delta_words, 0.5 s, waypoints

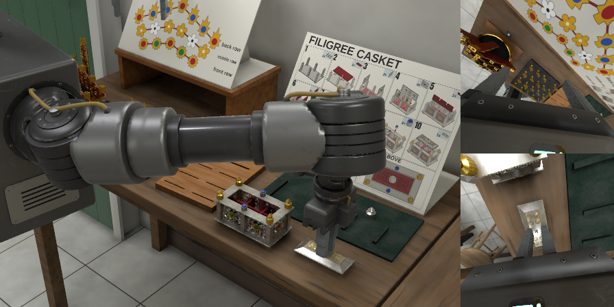R 186 758 897, 0 100 0, 63 0 78, 17. L -221 501 1483, 0 100 0, 98 0 -20, 110. Base. Camera 788, 0 52 85, 100 -1 0

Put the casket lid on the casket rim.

R right 0 close 17 L right 0 B500500500
